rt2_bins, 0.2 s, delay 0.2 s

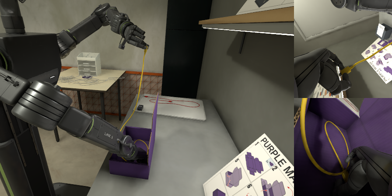R 540 -67 822, 0 0 -100, 59 81 0, 28, tips 13 11 91, 13 68 91, 5 36 62, -8 34 54, -18 33 49. L 564 -7 1315, 89 -20 -41, 17 98 -11, 4, tips 16 -27 90, 16 -48 91, 5 -38 53, -8 -36 47, -19 -35 42. Base. Camera 636 -617 1392, -10 91 -40, 99 13 3

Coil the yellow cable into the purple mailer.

0 128 128 136 128 128 128 166 128 128 128 128 128 128 128 128 128 128 128 128 128 128 128 128 128 128 128 128 128 254 128 128 128 128 128 128 128 128 128 128 128 128 128 128 128 128 128 128
